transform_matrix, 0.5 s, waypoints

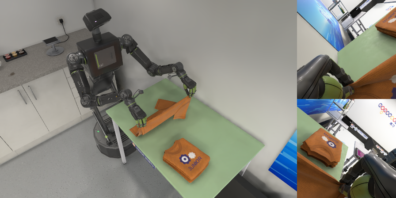R 668 -66 973, 26 1 -97, 97 3 26, 0, tips 16 38 124, 21 51 126, 5 50 126, -12 47 122, -28 49 110. L 655 355 970, 25 1 -97, -97 -4 -25, 0, tips 15 -37 125, 22 -51 126, 7 -51 125, -12 -47 122, -27 -49 110. Base. Camera 1399 -516 1986, -61 41 -68, 60 80 -4
right matrix: -0.032 0.965 0.259 0.668 0.999 0.031 0.005 -0.066 -0.003 0.259 -0.966 0.973; gripper: 0.000; thumb: 0.016 0.038 0.124; index: 0.021 0.051 0.126; middle: 0.005 0.050 0.126; ring: -0.012 0.047 0.122; little: -0.028 0.049 0.110
left matrix: 0.046 -0.967 0.250 0.655 -0.999 -0.044 0.014 0.355 -0.003 -0.250 -0.968 0.970; gripper: 0.000; thumb: 0.015 -0.037 0.125; index: 0.022 -0.051 0.126; middle: 0.007 -0.051 0.125; ring: -0.012 -0.047 0.122; little: -0.027 -0.049 0.110
base: 0.000 0.000 0.000

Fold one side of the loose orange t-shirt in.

right matrix: -0.031 0.952 0.303 0.674 1.000 0.030 0.007 -0.067 -0.002 0.303 -0.953 0.988; thumb: 0.021 0.079 0.100; index: 0.018 0.025 0.113; middle: 0.005 0.037 0.118; ring: -0.012 0.048 0.122
left matrix: 0.046 -0.953 0.299 0.661 -0.999 -0.044 0.012 0.354 0.002 -0.299 -0.954 0.985; thumb: 0.022 -0.081 0.099; index: 0.018 -0.024 0.112; middle: 0.005 -0.039 0.119
